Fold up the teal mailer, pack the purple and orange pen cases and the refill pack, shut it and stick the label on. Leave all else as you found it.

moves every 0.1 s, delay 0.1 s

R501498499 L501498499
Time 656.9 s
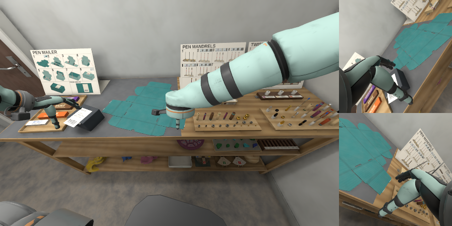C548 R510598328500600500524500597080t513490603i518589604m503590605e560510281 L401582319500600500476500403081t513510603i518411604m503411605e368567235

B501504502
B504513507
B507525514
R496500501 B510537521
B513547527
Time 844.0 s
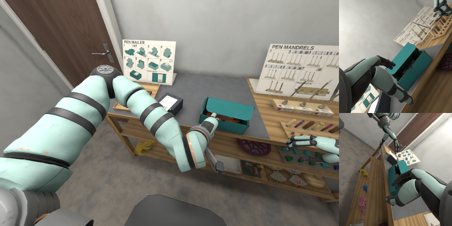C548 R600593285484597518434476572029t512518604i518560605m503560605e630573192 L537593309527588538450547427081t513511603i518411604m503410605e455546319

hold
hold
hold
hold
R490499513507503505500 L512491516493499505500
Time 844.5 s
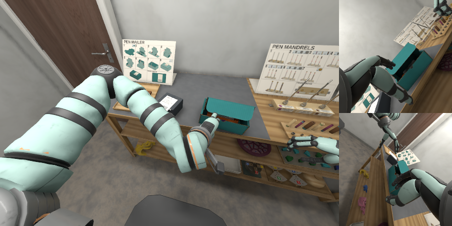C548 R600593285483597518434476571029t512518604i518560605m503560605e630574192 L537593308527588538450547427081t513511603i518411604m503410605e456546319

R480498525514507510500 L526481531487497509500
R477498529517508512500 L532477535485497510500
R477498529518508512500 L531478534485498509500
R476498530518508512500 L530483536488498506500
R475497530517508512500 L527490538492499503500
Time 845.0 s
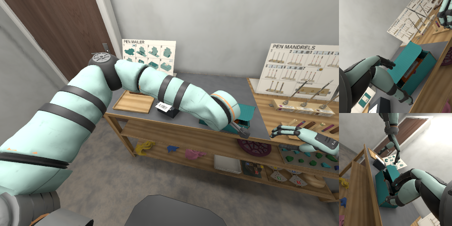C548 R590593298471586542449449569029t512518604i518560605m503560605e624590197 L549586322511598519448522418081t513511603i518411604m503410605e461537316

R474498531516508511500 L522502535496500501500
R472500532515507509500e465543525 L516514528
R471503530510504506500e468534528 L509520517
R471505527505502503500e475523529 L503520507
R473505523 L499513500500500500500
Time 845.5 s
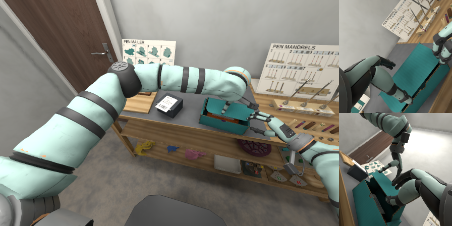C548 R576594316464566566468425558029t512518604i518560605m503560605e609611209 L561590339507599511448513416081t513511603i518411604m503410605e470543314

R478505518 L498505497
R488509511 L499501497499500501500
R497512505 L499499497498500501500
R501511503 L499499497
R501509504 L498500498
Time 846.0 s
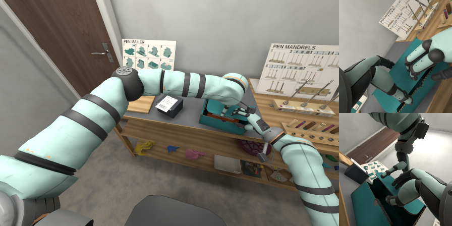C548 R568599325464565567469424557029t512518604i518560605m503560605e602616217 L561594338506599509448511415081t513511603i518411604m503410605e471545314

R501506506
R501503507m501500500
R502502508
R502501508m500501500
R501500506m500502500
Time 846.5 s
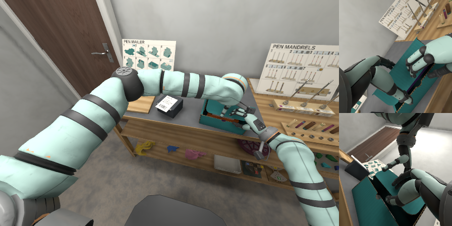C548 R569603329464565567469424557029t512518604i518560605m504560605e602616219 L561594338506599509448510415081t513511603i518411604m503410605e471546314

R501499504
hold
R499498501m499502501
Rm499502501
Rm499503501
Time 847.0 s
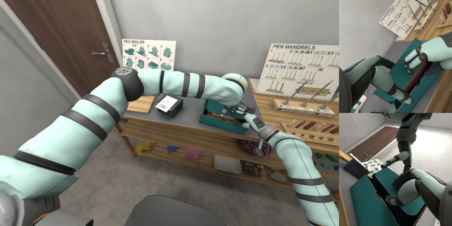C548 R570603331464565567469424557029t512518604i518560605m504560605e602616221 L561594338506599509448510415081t513511603i518410604m503410605e471546314

hold
L499499499
R500500500m500503501 L499500499499499501500i500502501
R500503500500499500500 L499502500
R499505500 L499503499
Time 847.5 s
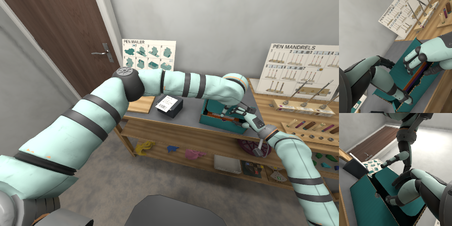C548 R571604331463565567469424557029t512518604i518560605m503561605e602616221 L561595338505600508448509415081t513511603i518410604m503410605e471546314

R499505500 L498503497
R498506499 L497504495
R498507497 L497505495
R498507496 L497506495499500500500
R497506495 L497507494
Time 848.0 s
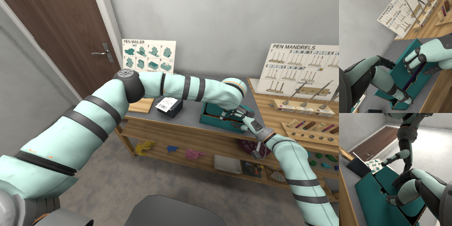C548 R570608330463565567469424556030t512518604i518560605m504561605e601617220 L560598337505600508449509415081t513511603i518411604m503410605e471547314

R498503489 L497508494
R502499482m499501501 L497509494
R512494476e505497479 L497509494
R522490475m500498499 L497509495
R523488485494497496500 L497509495m500501500
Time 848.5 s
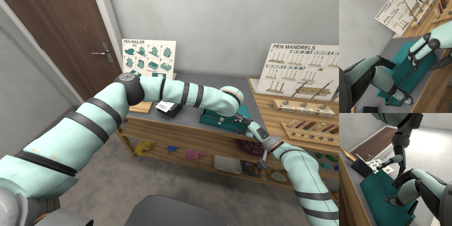C548 R574608321463565567469424557030t512518604i518560605m503562606e602617212 L559604334505600507449509415081t513511603i518411604m503410605e471550314

R522487497489494492500 L497510496
R521487503487493491500 L498510498m500502500
R521488503486493491500 L498509498e503503499
R521487502486493490500 L498507498m500502500
R521486501487493490500 L498504498i500499499
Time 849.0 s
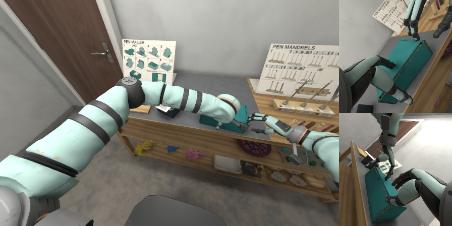C548 R587603320467582547452443566029t512518604i518560605m503561605e619601214 L559609333505600507449509415081t513511603i518412605m504410605e470553314

R520487501488494491500 L498503499
R517489502489495492500 L498502499
R510493501493497495500 Lm500503501
hold
hold
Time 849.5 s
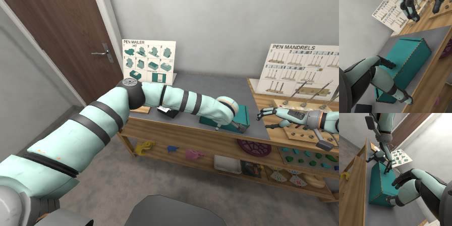C548 R596599320475593528439463570029t512518604i518560605m503561605e627584223 L558611333505600507449509415081t513511603i518414605m504410605e470554314

hold
R498498499t500495500i500505500m500505500 L497486499t500489501i500504500m500506500
L492475499501500499500t500484501i500510500m500511500
L479475501506500497500t500485501m500512500
R499498500500499499500 L466482502510500494500t500487500i500506498m500512500
R500496507498499497500 L458489503513500492500t500487500i500507499m500512500
